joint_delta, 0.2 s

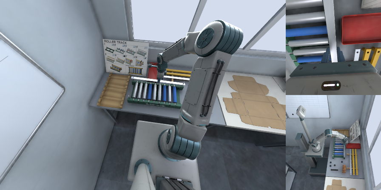R joints 10 39 28 107 -27 41 -57, 545 100 98, 0 0 -100, 100 1 0, 21. Torso joints 556. Base. Camera -9 160 732, 52 7 -85, 14 -99 0

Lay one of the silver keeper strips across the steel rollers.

R488519485500486483511479 B500500500
